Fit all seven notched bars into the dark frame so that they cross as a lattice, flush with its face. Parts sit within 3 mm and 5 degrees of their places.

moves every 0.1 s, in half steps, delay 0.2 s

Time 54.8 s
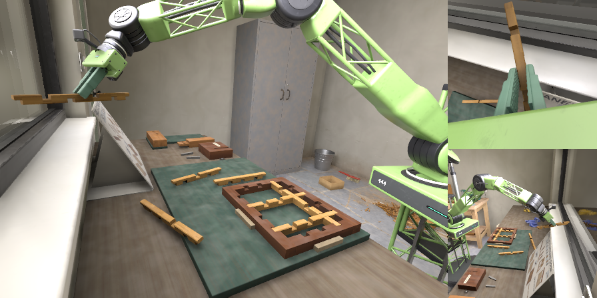C517 R410517399459575447421499561014e547446433

B484544465
B483540468
B483536470
B484534471
B485531473
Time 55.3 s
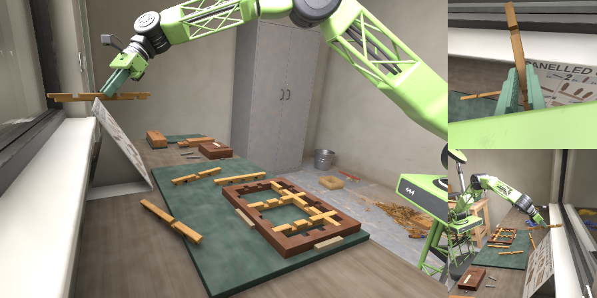C517 R419517414453575453429499570014e559446429

B486528475
B487524478
B487521480
B488519482
B490517484
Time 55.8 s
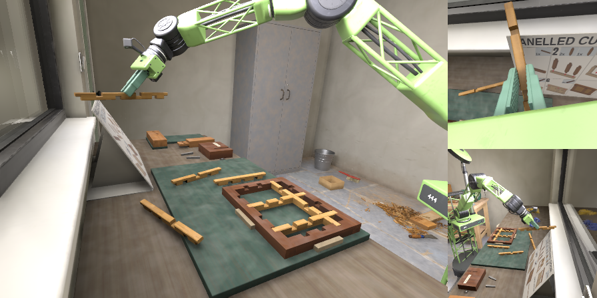C517 R427517426449575458436499577014e569446428

B492514487
B493511489
B494508491
B496506494
B498503496
